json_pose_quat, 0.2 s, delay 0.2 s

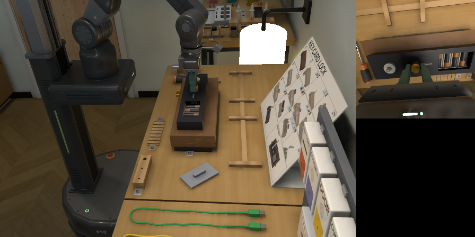R 460 -188 117, 0 0 -100, 0 -100 0, 26. Camera 584 -1263 721, -14 81 -56, 99 12 -8
{"arm": {"position": [0.460, -0.188, 0.117], "rotation": [0.001, -1.000, 0.002, 0.000], "gripper": 0.026}}

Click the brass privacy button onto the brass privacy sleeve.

{"arm": {"position": [0.459, -0.187, 0.107], "rotation": [0.002, -1.000, 0.002, 0.001], "gripper": 0.017}}
